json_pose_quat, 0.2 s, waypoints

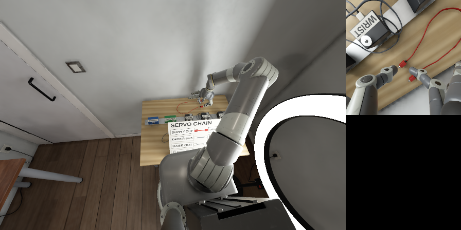R 621 -240 59, 4 5 -100, 70 71 6, 28, tips 0 -27 176, 30 125 157, 0 25 178, -30 125 157. Base. Camera 8 143 940, 52 -10 -85, -19 -98 0
{"arm": {"position": [0.621, -0.240, 0.059], "rotation": [0.009, 0.381, 0.924, 0.031], "gripper": 0.028, "thumb": [0.000, -0.027, 0.176], "index": [0.030, 0.125, 0.157], "middle": [0.000, 0.025, 0.178], "ring": [-0.030, 0.125, 0.157]}, "base": [0.000, 0.000, 0.000]}

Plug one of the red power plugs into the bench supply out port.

{"arm": {"position": [0.624, -0.239, 0.052], "rotation": [0.010, 0.373, 0.927, 0.029], "ring": [-0.030, 0.124, 0.157]}}
